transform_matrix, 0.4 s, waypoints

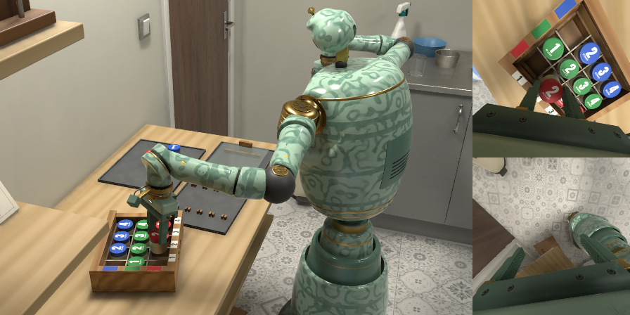R 341 -353 990, 0 0 -100, -100 8 0, 110. L 194 708 956, 2 11 -99, 98 -20 0, 43. Base. Camera -695 1464 1820, 56 -68 -48, -77 -64 1
right matrix: -0.077 -0.997 0.003 0.341 -0.997 0.077 0.000 -0.353 0.000 -0.002 -1.000 0.990; gripper: 0.110
left matrix: 0.196 0.980 0.022 0.194 0.974 -0.197 0.111 0.708 0.114 0.000 -0.994 0.956; gripper: 0.043
base: 0.000 0.000 0.000

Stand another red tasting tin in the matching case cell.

right matrix: -0.078 -0.997 0.002 0.341 -0.997 0.078 0.000 -0.353 0.000 -0.002 -1.000 0.990
left matrix: 0.196 0.980 0.024 0.195 0.974 -0.197 0.111 0.707 0.114 0.002 -0.994 0.915; gripper: 0.033
